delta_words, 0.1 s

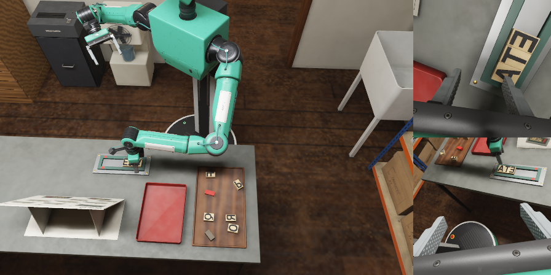R -464 1019 1147, 43 65 -63, -88 15 -44, 110. L -333 1326 732, -5 99 -10, -14 9 99, 62. Base. Camera 1405, 0 83 56, 100 0 0

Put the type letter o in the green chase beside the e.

R right 0 tipaway 0 L right 51 up 7 near 34 tipnear 4 ccw 8 tipleft 3 B500500500
